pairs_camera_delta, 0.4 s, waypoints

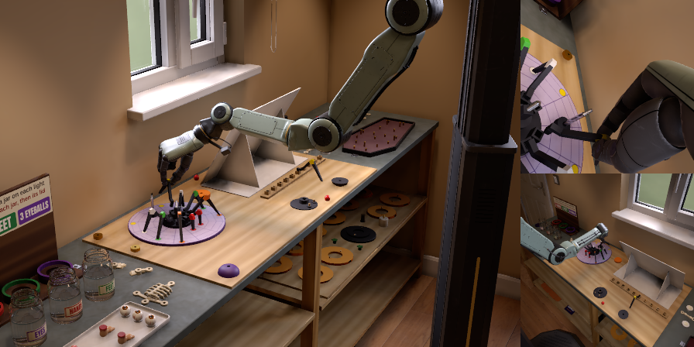R -278 20 2250, -31 80 52, -88 -5 -46, 0, tips 19 44 149, 22 66 150, 8 54 76, -14 52 67. Base. Camera 979, 1 -93 -37

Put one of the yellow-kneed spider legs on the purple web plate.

position x=+0 y=+10 z=+5 rotation rx=+0.0 ry=+0.1 rz=+0.0 thumb thumb_x=+2 thumb_y=+10 thumb_z=-3 index index_x=+2 index_y=-10 index_z=-3 middle middle_x=+0 middle_y=-1 middle_z=+1 ring ring_x=+0 ring_y=+0 ring_z=+0 | base forward=+0 left=+0 turn_left=+0.0
